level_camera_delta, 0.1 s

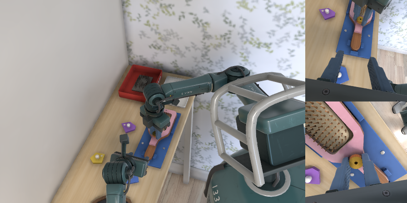R -36 1126 886, -1 100 -1, 67 0 -74, 22. L -91 1051 726, 23 68 70, 95 1 -32, 45. Base. Camera 1170, -3 73 68, 100 4 0

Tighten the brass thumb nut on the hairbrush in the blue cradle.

R500500501500466500514 L500500500
